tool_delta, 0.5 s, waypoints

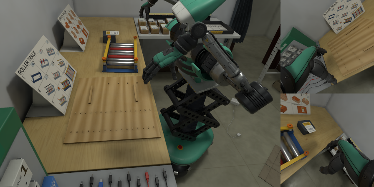R 53 455 1537, -1 100 1, -50 -1 87, 70, tips 15 4 124, 24 89 125, 6 89 125, -10 40 66, -21 39 60. L 95 408 621, 0 100 0, 99 0 10, 96, tips 15 12 123, 21 -106 124, 4 -106 125, -13 -107 122, -28 -104 102. Base. Camera 710, 3 62 78, 100 -4 0

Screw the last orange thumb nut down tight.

done
